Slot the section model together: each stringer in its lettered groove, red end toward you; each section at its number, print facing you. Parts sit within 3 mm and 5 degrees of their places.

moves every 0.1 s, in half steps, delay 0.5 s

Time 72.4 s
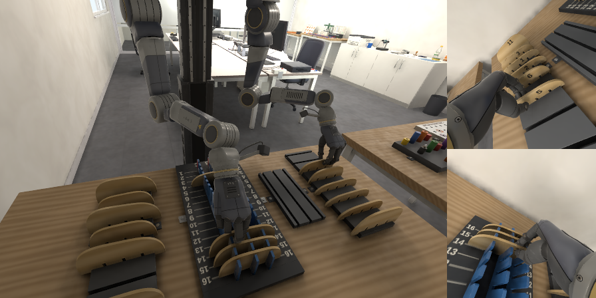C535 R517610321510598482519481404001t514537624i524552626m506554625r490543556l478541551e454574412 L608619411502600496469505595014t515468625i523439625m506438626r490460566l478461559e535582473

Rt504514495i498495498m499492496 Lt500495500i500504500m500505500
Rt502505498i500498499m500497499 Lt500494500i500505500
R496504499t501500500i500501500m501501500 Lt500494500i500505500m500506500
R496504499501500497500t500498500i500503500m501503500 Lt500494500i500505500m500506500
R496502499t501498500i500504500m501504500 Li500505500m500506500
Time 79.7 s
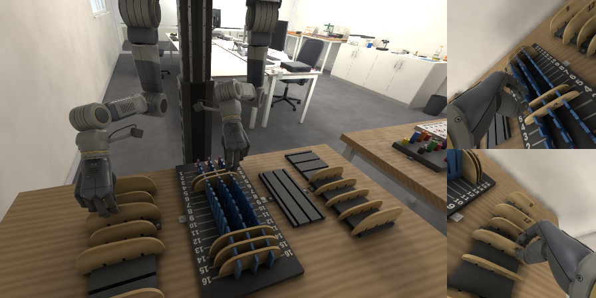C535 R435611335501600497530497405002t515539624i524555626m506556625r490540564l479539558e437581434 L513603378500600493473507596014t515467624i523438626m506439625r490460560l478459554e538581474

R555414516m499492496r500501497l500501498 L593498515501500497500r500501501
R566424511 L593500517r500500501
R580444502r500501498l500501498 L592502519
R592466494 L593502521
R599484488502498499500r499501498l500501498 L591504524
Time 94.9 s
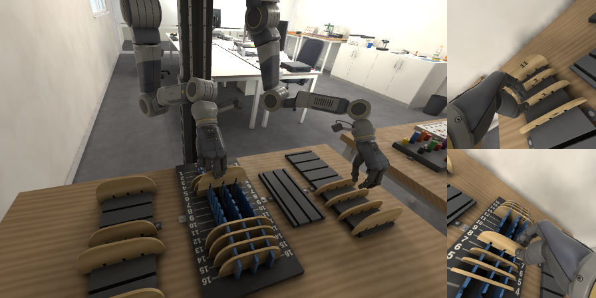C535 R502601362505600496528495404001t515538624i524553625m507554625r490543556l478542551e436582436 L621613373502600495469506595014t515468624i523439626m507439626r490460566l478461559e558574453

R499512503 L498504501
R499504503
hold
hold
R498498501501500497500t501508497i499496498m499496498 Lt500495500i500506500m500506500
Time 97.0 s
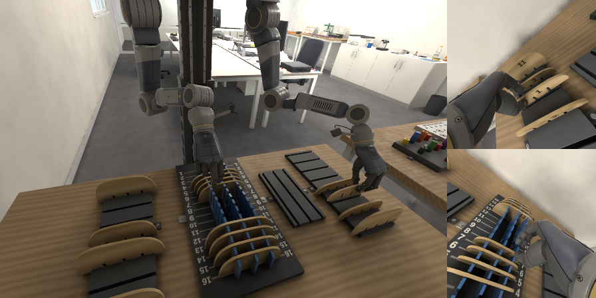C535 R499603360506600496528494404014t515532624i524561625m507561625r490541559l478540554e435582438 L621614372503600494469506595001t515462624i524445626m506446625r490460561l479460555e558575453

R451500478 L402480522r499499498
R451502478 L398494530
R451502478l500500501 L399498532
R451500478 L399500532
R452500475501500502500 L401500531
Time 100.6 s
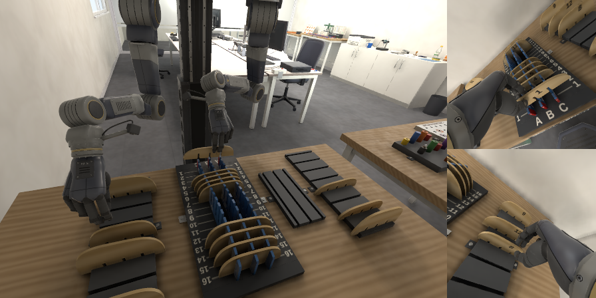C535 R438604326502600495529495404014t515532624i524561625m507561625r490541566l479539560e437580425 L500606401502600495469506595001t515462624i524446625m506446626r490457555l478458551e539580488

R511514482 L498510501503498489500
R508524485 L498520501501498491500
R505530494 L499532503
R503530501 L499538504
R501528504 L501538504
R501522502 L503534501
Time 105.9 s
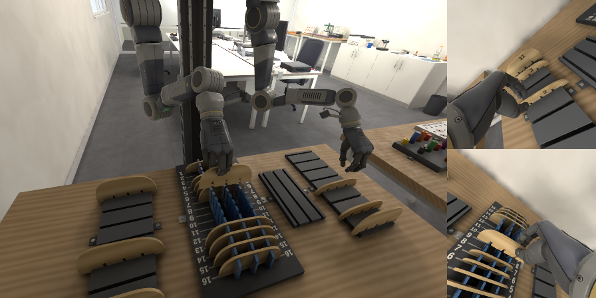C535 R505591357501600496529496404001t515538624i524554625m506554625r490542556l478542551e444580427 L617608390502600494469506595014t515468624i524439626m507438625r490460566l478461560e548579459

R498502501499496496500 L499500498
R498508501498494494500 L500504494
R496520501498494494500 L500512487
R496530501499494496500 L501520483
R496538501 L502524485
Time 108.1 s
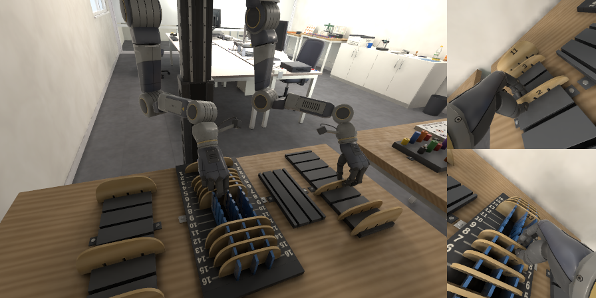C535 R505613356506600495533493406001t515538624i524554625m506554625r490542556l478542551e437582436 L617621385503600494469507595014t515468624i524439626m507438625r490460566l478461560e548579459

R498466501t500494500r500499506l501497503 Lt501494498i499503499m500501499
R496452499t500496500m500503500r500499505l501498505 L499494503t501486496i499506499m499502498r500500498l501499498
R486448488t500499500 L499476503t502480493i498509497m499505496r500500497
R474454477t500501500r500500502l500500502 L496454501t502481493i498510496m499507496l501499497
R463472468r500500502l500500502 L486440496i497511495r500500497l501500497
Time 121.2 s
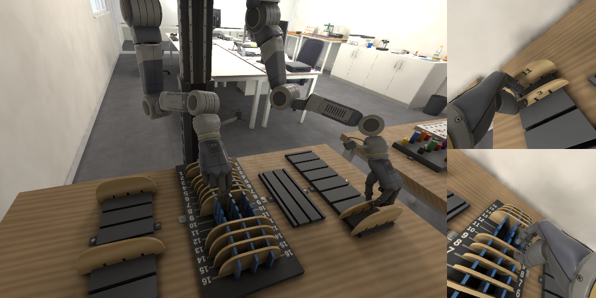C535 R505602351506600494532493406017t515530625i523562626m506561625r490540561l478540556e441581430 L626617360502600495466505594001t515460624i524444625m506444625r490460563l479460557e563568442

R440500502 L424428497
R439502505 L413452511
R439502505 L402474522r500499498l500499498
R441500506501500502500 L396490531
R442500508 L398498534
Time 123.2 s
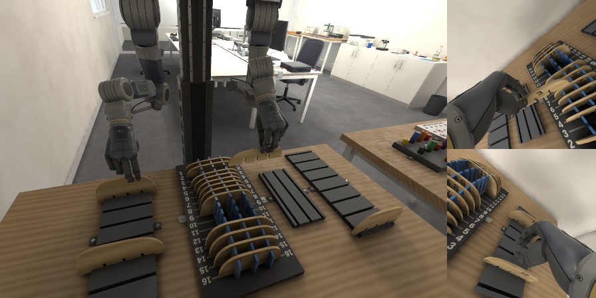C535 R442603359503600494532493405014t515532624i523562626m506561625r490540566l479539559e434579458 L534587380502600494467506594001t515460624i524445625m506444625r490458556l478458551e536581470

R472502511 L457566516
R482500508 L480558509
R489500506 L493538504
L499516503
L501504502
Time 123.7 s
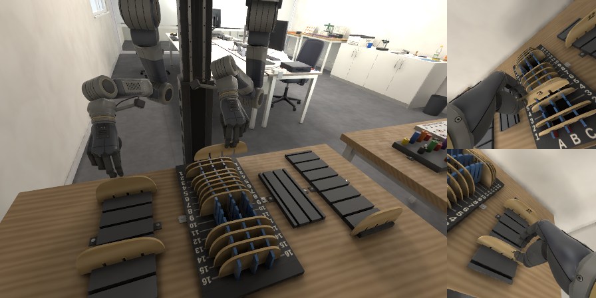C535 R428604363502600494531494405014t515532624i523562626m506561625r490540566l479539559e436578460 L508591388502600494467506594001t515460624i524445625m506444625r490458556l478458551e537581472

hold
hold
hold
hold
L503498503
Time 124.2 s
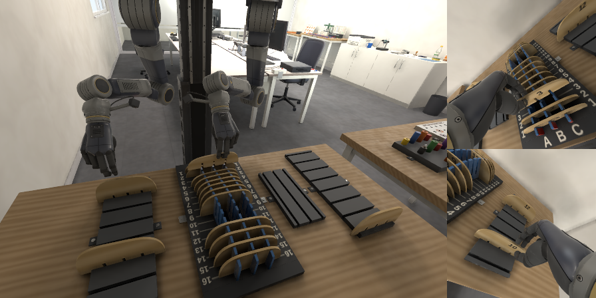C535 R424604365502600494531494405014t515532624i523562626m506561625r490540566l479539559e437579460 L504603389502600495467506594001t515460624i524445625m506444625r490458556l478458551e538581477

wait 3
R502500499 L501510504496500501500
R503500497 L500522506494498502500
R508504491 L500532506t502484494r500499500
R510508486 L499536503498500501500
R508512487 L501536502496500499500
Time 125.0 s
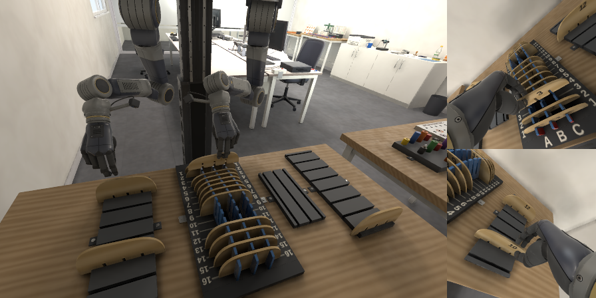C535 R424604365502600494531494405014t515532624i523562626m506561625r490540566l479539559e437579460 L504603389502600495467505594001t515460624i524445625m506444625r490458556l478458551e538581477

R505518490 L501530504493500498500
R503520497 L499522504484500495500
R501520502 L498516507474500491500
R501518504 L499512509472500490500
R501516502 L500510506476500491500
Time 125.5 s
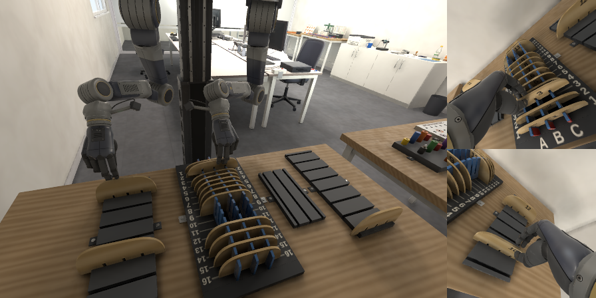C535 R426606362502600494531494405014t515532624i523562626m506561625r490540566l479539559e437579458 L504610390501600492466508594001t515460624i524445625m506444625r490457556l478458551e538581481

R501512502 L499510504484500495500
R500506500 L499508504491500497500
L501504502495500497500
L501502502
hold
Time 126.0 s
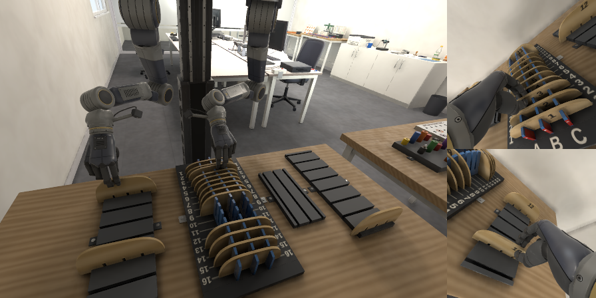C535 R426611361502600494531494405014t515532624i523562626m506561625r490540566l479539559e437579459 L504615390508596473467528590001t515460624i524444625m506444625r490457556l478458551e540580489

L501502502t502485495i498510496m500510495
Rt500503500i501494499m500496500 Lt501489496i498508497m500507496
Rt500504500m500495500 Lt500496499i499503499m500503499
Ri500494500 Lt500501500i500499500m499499500
Rt500504500i500495500m500495500 Lt500502500i500498500m499498500
Rt500503500i500495500m500495500 L501498502t500504500i500497500m499497500
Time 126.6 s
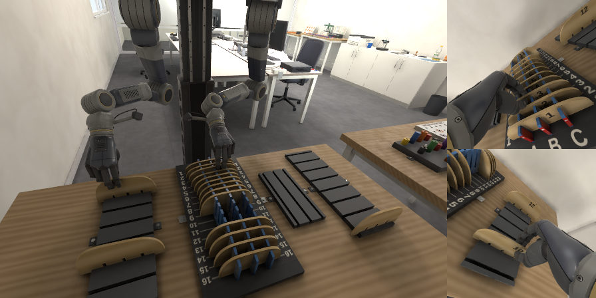C535 R426613361502600494531494405014t515532624i523562626m506561625r490540566l479539559e437579459 L504616390510594467468534588001t515460624i524444625m506444625r490457556l478458551e541579492

Rt500499500i500495500m500495500 L501482502t500505500i500497499m500497499
Rt501504499i499498499m500499499 L503460501t500506500
Rt501511496i498496498m500497497r500501498l500500498 L514434498t500504500r500501502l500501501
R501496502t502519493i498494496m500495496r500500497 L531420492l501502503
R501478502m500493496l501500497 L562438483504500501500r500502506l501502505
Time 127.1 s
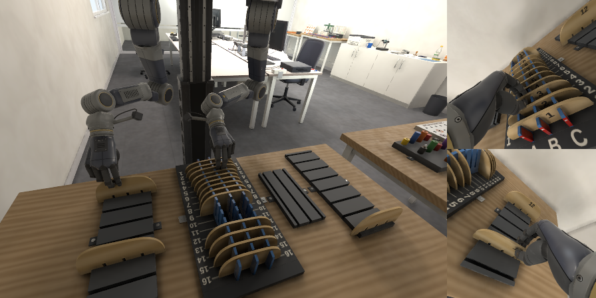C535 R426613361502600494531494405004t515536624i524555626m506555626r490540566l479539559e436579459 L504616390510594467468534588004t515460624i524441626m506441626r490457556l478458551e541579492

R503456503i498491496r500500497 L587468477508500504500t500501500r500501504
R508444504i498491497r500500497l501501498 L598486473508500504500
R517436507r500500497l501501498 L602490472507500502500r500500502l500500502
R529426512r500500497l500500498 L602492472506500500500r500500502
R543418516r500500497l500500498 L600494473506500500500r500500502l500500502
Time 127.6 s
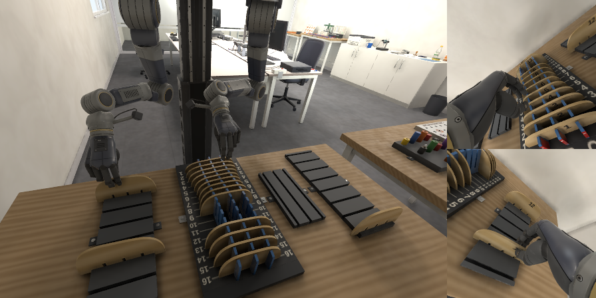C535 R426612361502600494531494405001t515538624i524554625m506554625r490540564l479539557e437579459 L509602389510594468468534589013t515466624i524439625m506439625r490458558l478460553e541579492

R551418515 L600496473507500502500r500500502l500500502
R556422512r500501498l500501498 L600494471507500502500r500500502
R570438503 L600496471507500502500r500500502
R584458493 L598500471507500502500l501500501
R591478482r499501499l500501499 L598500471506500500500
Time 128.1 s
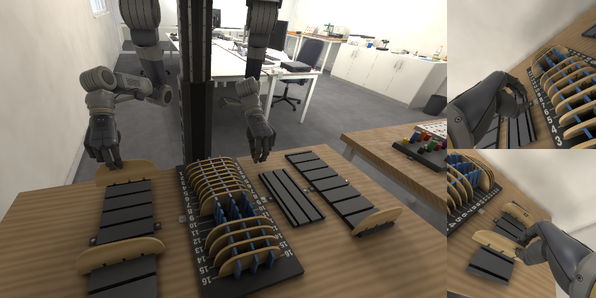C535 R431595362502600494531494405001t515538624i524553625m507554625r491540560l479540554e437580456 L536599381508597475467526591014t515467624i524439625m506438625r490459563l478461557e536579493

R593492475 L600500473506500500500
R593500475 L600502473504500501500
R593500475r500501499 L598504471504500501500
R595500474 L598504471504500501500r500501500
R595500474 L598504471504498501500
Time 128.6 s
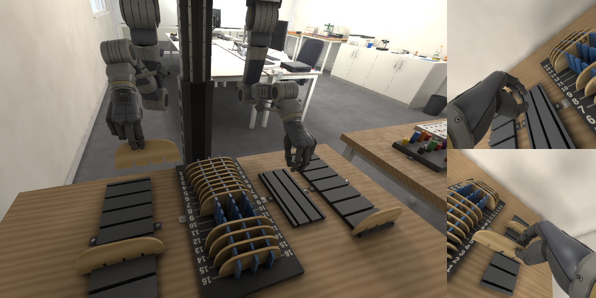C535 R450578362502600494531494405001t515538624i524553625m507554625r491541558l479541552e436581447 L564598372505598482467519593014t515467624i524439625m506438625r490459566l479461559e534581478

R592500473 L598506471504498501500
R592500473 L597506469504500501500
R593502475 L597508469504500501500
R589506476 L595510470504500499500
R577520480 L590508472504500499500
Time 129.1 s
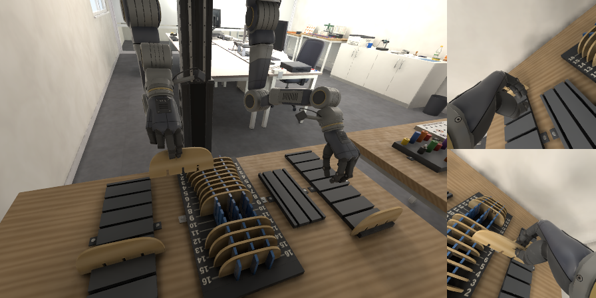C535 R477579355502600495531494405001t515538624i524553625m507554625r490542556l478541551e439581434 L591599364504599487467513593014t515467624i524439625m506438625r490460566l479461560e540579457

R562530483499498498500 L578506475504498499500
R535532491 L555504483502498499500
R510526499 L532502490
R498514501 L514500498
L501498502
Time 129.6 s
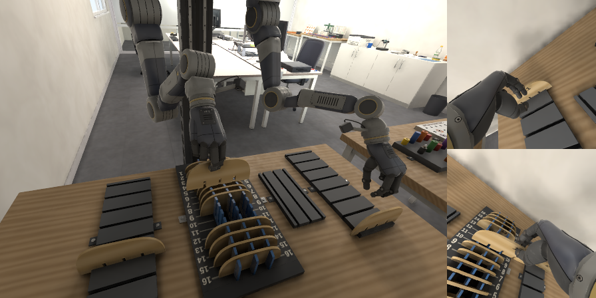C535 R502580347502600495531494405001t515538624i524553625m507554625r490542556l478541551e449578420 L619602355502600492467508594014t515467624i524439625m506438625r490460566l479461560e555569439

hold
hold
hold
hold
R494498502t503516495r500501499 L496496501
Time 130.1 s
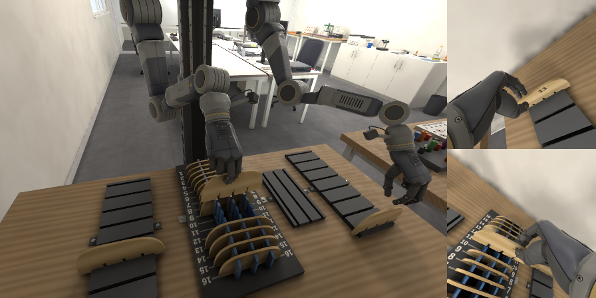C535 R509587345502600495532494405001t515538624i524553625m507554625r490542556l478541551e451577419 L630604352502600494466506594014t515467624i524439625m506438625r490460566l479461560e566560432

R494498500 L494496500
hold
hold
hold
R498510501501502497500 L499500498
R496522499503502495500 L500500494
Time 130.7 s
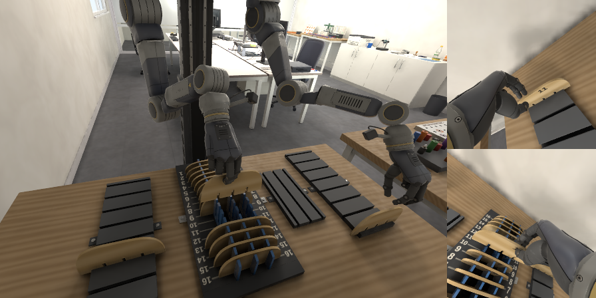C535 R509587345502600494532494405001t515538624i524553625m507554625r490542556l478541551e451577419 L630604351502600494466507594014t515467624i524439625m506438625r490460566l479461560e566560432

R496534499501502496500 L501502489
R496540501 L500506485
R499544503 L500514485502500499500
R499544503 L499516490
R499544503 L499520496
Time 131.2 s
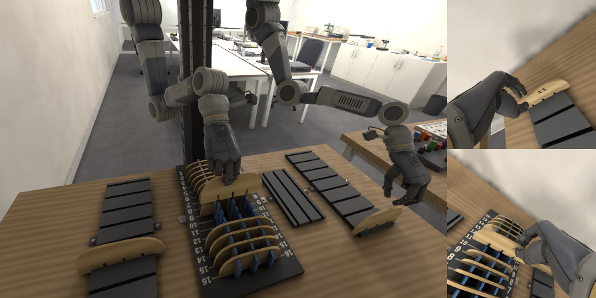C535 R509589344503600495531494405001t515538624i524553626m507554625r490543556l478541551e451578420 L630604351502600494466506594014t515467624i524439625m506438625r490460566l479461560e566560432

R499542503 L498520501
R498538501504500501500 L499516503
R498530501507500502500 L499514503
R497522499507500502500 L498510501
R498518501507500502500 L496504501
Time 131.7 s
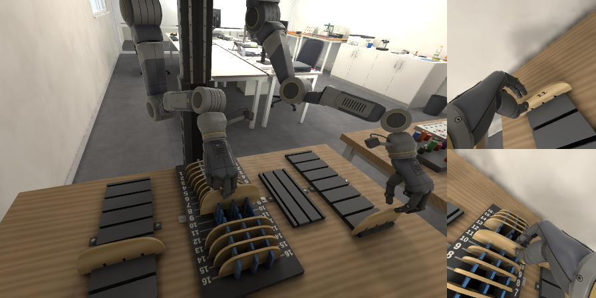C535 R509600344505600495530494405001t515538624i524553626m507554625r490543556l478541551e447579424 L630608347502600495466506594014t515467624i524439625m506438625r490460566l479461560e568557430

L496500501
hold
hold
hold
hold
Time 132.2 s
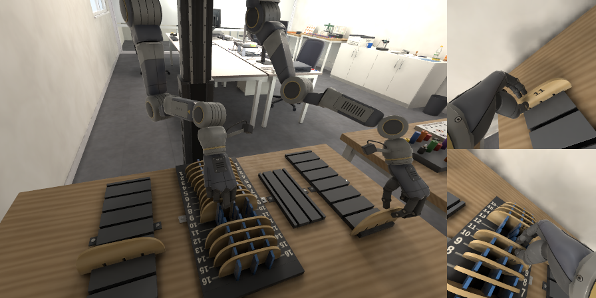C535 R509610344503600500530499405001t515538624i524553626m507554625r490543556l478541551e447579425 L631612347502600495466506594014t515467624i524439625m506438625r490460566l479461560e568557430

R498502501t501508497i499496498m499497498 Lt500497500i500503500m500504500
R498502501501500497500t501500500i500499500m500499500
Rt500498500i500502500m500502500 Li500503500m500504500
R496500501t500498500i500503500m500503500 Lt500497500i500504500m500505500
R498494501t500497500i500504500m500504500
R498486501499500503500t500495500i500507500m500505500r500499502l500499502 Lt500497500i500504500m500505500
R498470501t500494500i500505500r500497503l501497503 Lt500502501i500504501m500499500
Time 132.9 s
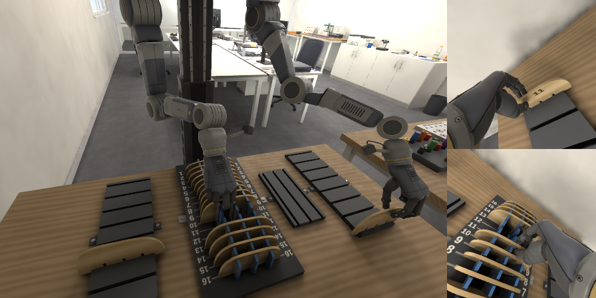C535 R509610344503600501530500405002t515537624i524554625m506554625r490543556l478541551e447579424 L631612347502600495466506594011t515466624i524440625m506440625r490460566l479461560e568557430

R494460502t500497500i499503500r500498506l500498505 L497492503t500502500i500504500
R482458495t499500500r500499504l500499503 L497474503t500499500i500502500m500502499
R466462486t500501500r500500503l500500502 L496452501t501490497i499502498m500505498r500500499l500500499
R452476482498500501500r500500502l501500502 L487436498t502483495i498504498m500508497r500500497l500500497
R445492480t500501500r500500502 L473426494t502482494i498507497m500508497
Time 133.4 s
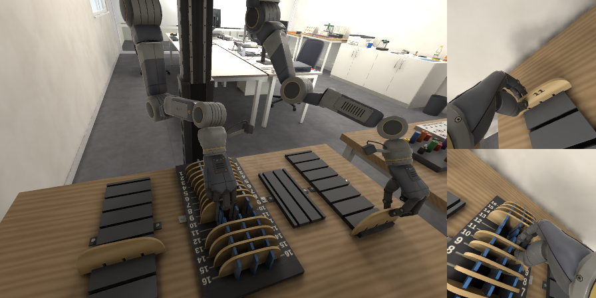C535 R509608344502600502530501405012t515533624i525560626m507560625r490542557l478541552e447579424 L631612347502600495466506594004t515464624i524445625m506445626r490460566l479461560e568557430

R441500479r500500502 L458416488t501488495r500500497l501500497
R443500478497500499500r500500502l500500502 L449410485t499501502i501502501m500500502r500500503l500500502
R443500478r500500502 L439414486
R445500478498500501500r500500502 L427426487m500500501
R445500478498500501500l500500501 L412450492t500496499i499504499m500503499r500499500
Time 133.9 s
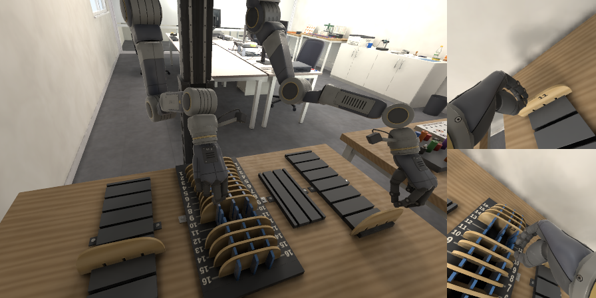C535 R501600341502600501530500405015t515532624i524561626m507561625r490540562l479539557e447579422 L629601346502600494466506594000t516457623i523448625m506449624r490460564l479461558e567557430

R453502483498500501500 L417474497t500498499i499503499m500502499r500499498l500500499
R474500491 L454492500i499502499
L488498502
Lt500497499
R501498502 L501500502500500500500t500496499i499502499r500500499l501500499
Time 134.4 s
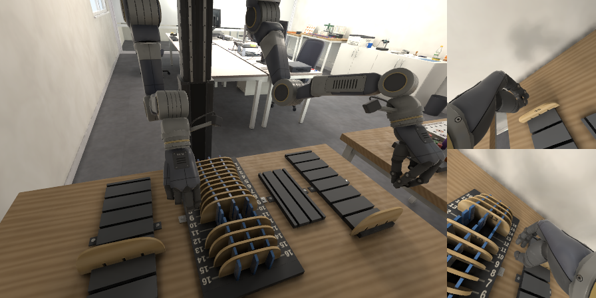C535 R486600334502600499530498405014t515532624i524561626m507561625r490540565l479539559e444580424 L612580342503600494466506594000t516458625i524449626m506449626r490460566l478461559e561558427

L499498503r500500498l501499498
Lt500496499r500500497
Ll500499498
Ll500500499
hold
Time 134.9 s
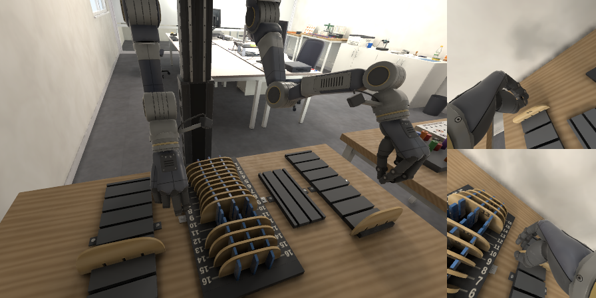C535 R481600332502600499530498405014t515532624i524561626m507561625r490540566l478539559e443580424 L604578342502600495466506594000t516459624i524449626m506450625r490459564l478461558e556561428

hold
hold
hold
hold
hold
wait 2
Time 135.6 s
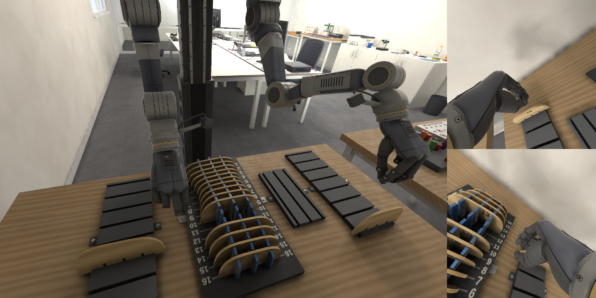C535 R481600332502600498530498405014t515532624i524561626m507561625r490540566l478539559e443580424 L604578342503600495466506594000t516458624i524449626m506450625r490459561l479460556e556561428

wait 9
R491500497
R478500490498500501500 Lt500500499i500499499m500498499r500500501l500500501
R460502481496500499500 Lt499506500i501494500m500492500r500500502l500500502
R443504474 L501500502t499509500i501492500m500489500r500501503
R434504470498500501500 L510510505i500491500r500501503l500500502
R432504469 L524524511t500506500r500500502
R429506468498500501500 L544544520r500500502l500500501
R430506470 L560558523t500501500
R432506471497500499500 L565564526r500500501l500501501
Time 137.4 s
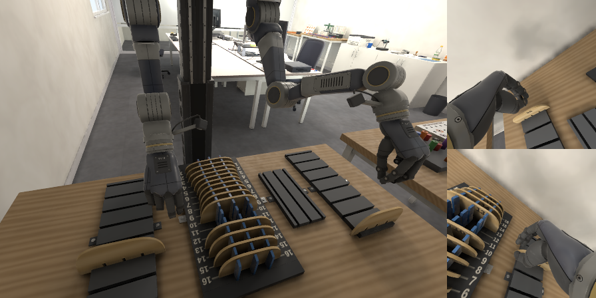C535 R476600330502600497530496405014t515532624i524561626m507561625r490540566l479539559e443580424 L604578342503600495466506594000t516459624i524447625m506448625r490459562l478460556e556561428

R435506472 L565564528
R440506477498500501500 L560560525498500501500
R452504480 L553552521
R467504487 L539536517l501500500
R481500493 L523522512
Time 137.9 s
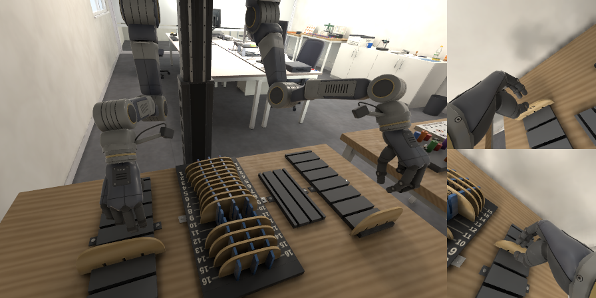C535 R457602321502600496531496405014t515532624i524561626m507561625r490540566l479539559e441579419 L613587345502600495466506594014t515468624i524438625m507439625r490460566l478460558e559562430

R491500499 L511508507
hold
hold
hold
hold
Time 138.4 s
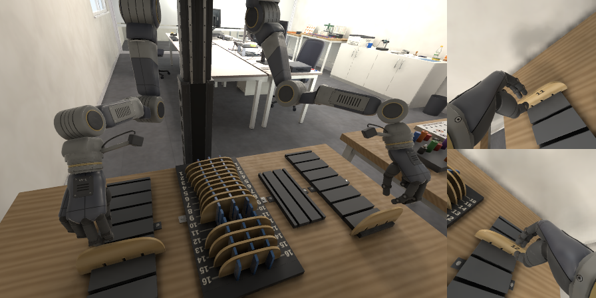C535 R443604314502600495531494405014t515532624i524561626m507561625r490540566l479539559e439577414 L629603351502600494466506594014t515468624i524438625m506439625r490460566l478461559e566561432

hold
R501498502
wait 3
R504502492 L500504487
R510508484 L501510477500502500500
R509522482 L500522479
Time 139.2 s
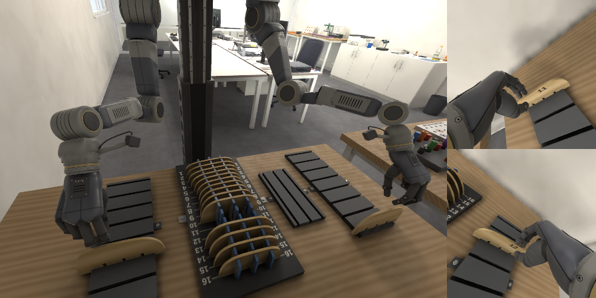C535 R442604314502600495531494405014t515532624i524561626m507561625r490540566l479539559e439577414 L630604352502600494466506594014t515468624i524438625m506439625r490460566l479461559e566560433

R506530486 L500534487
R503528495 L499532496
R501518502 L501520502
R499510504 L499510504
R499502503
hold
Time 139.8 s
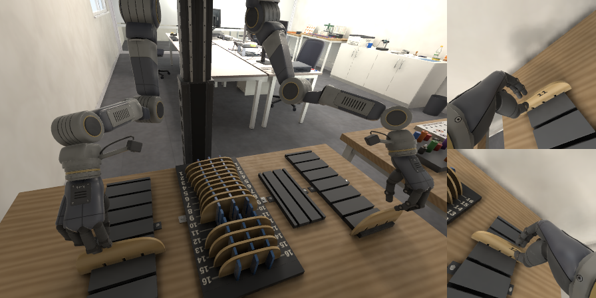C535 R444607311502600495531495405014t515532624i524561626m507561625r490540566l479539559e440576412 L630607348502600494467506594014t515468624i524438625m506439625r490460566l479461559e568557430

hold
R498498501
hold
R498498501
R498498501 L501498502
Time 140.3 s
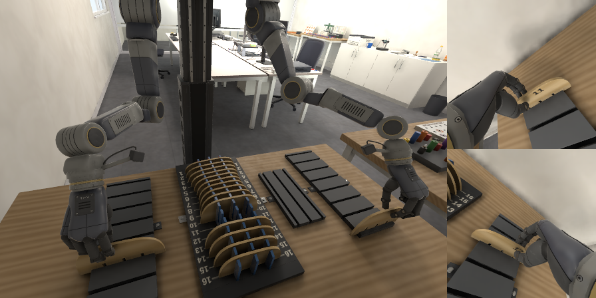C535 R444612310502600495531494405014t515532624i524561626m507561625r490540566l479539559e440577412 L630613347502600494467506594014t515468624i524438625m506439625r490460566l479461559e569557430

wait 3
R499498503 Lt500496500i500504500m500505500
L497498503501500497500
Lt500496500i500504500m500505500
Lt500496500i500504500m500505500
Lt500496500i500504500m500505500
Lt500499500i500505500m500501500
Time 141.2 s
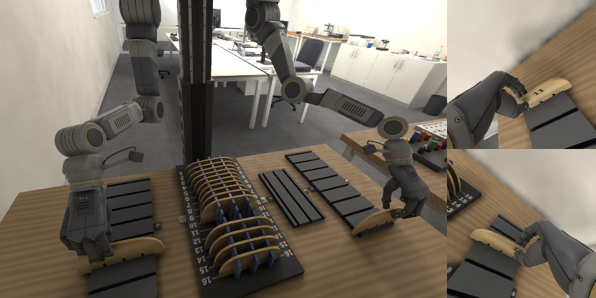C535 R444611310502600495531494405014t515532624i524561626m507561625r490540566l479539559e440577412 L631613347502600494467506594014t515468624i524438625m506439625r490460566l479461559e569556430

L499496503t500501500i500505500
L499492503499500503500t501495499i499501500m499504499
L499474503t501487496i498503498m499507497r500499498l500500499
L498452501t502481493i498505497m499509496r500500497l500500497
L487436498t502481492i498507496m499509495
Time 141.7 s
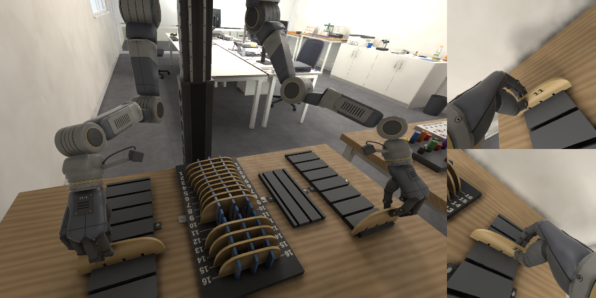C535 R444611310502600495531494405014t515532624i524561626m507561625r490540566l479539559e440577412 L631612347503600495467506594004t515463625i524445625m507445626r490460566l479461559e569557430

L475426493t502482493r500500497
L461416489t501483494i498509497r500500497l501499498
L450410487m500509496l501499498
L439414486i499509497r500500497l501499498
L427426487l500500498
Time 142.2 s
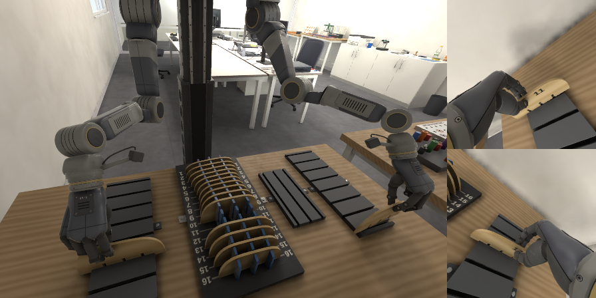C535 R444611310502600495531494405014t515532624i524561626m507561625r490540566l479539559e440577412 L630606347502600494467506594001t515462624i523445625m506446626r490460564l479461557e568557430

L412450492
L400472496r500499497l500500498
L393488500
L392496503
L394500502i498507497r499499499l500499499
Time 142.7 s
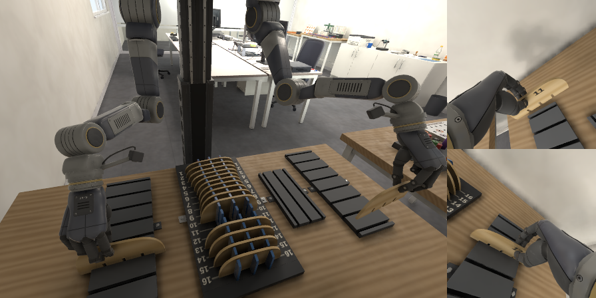C535 R444611310502600495531494405014t515532624i524561626m507561625r490540566l479539559e440577412 L617583343502600494467506594001t515462624i523446625m506447626r490460560l479460554e563558428

L394500502
L392502503
L392500503t500483494i499508497r500499499l500499499
L394500502
L394500502
